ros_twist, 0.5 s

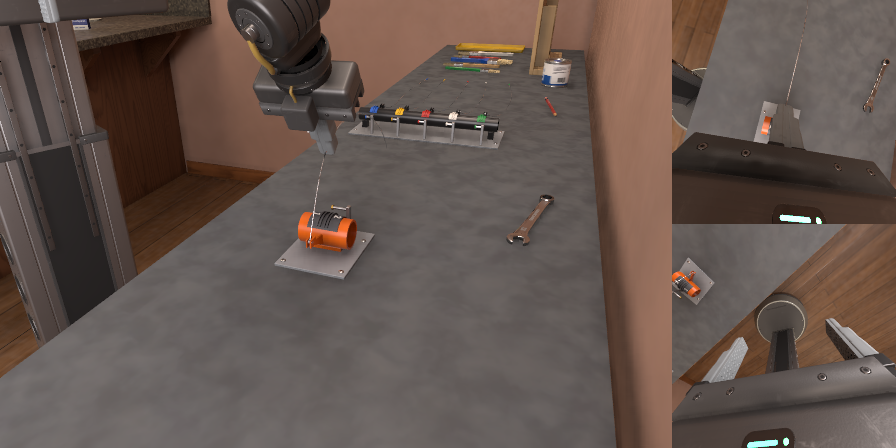R 369 -118 313, 0 0 -100, 0 -100 0, 110. L 462 205 141, -27 49 -83, 88 48 0, 0. Camera 954 -212 354, -67 59 -45, 66 75 -2

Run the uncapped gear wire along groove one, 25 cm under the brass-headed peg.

right_twist: {linear: {x: 0.000, y: 0.000, z: 0.000}, angular: {x: 0.00, y: 0.00, z: 0.00}}
right_gripper: {position: 0.110}
left_twist: {linear: {x: -0.040, y: 0.063, z: -0.092}, angular: {x: -0.48, y: -0.26, z: 0.03}}
left_gripper: {position: 0.000}
